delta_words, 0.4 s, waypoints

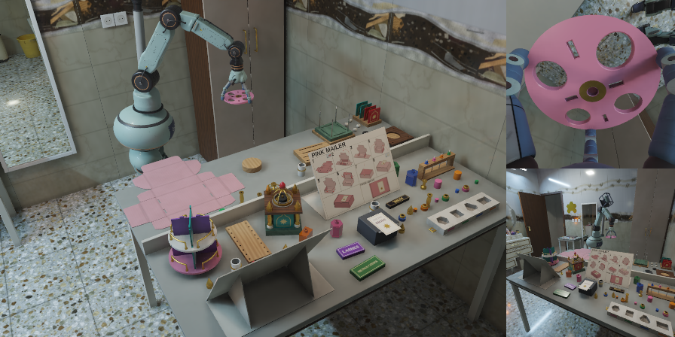R -114 999 2163, -1 100 0, -68 -1 73, 142, tips 0 -82 145, 75 43 143, -74 43 143. Base. Camera 1271, -2 56 83, 100 4 0

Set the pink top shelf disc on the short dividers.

R left 3 up 5 away 9 ccw 2 close 3t500514504i480488507m518489506 B500500500
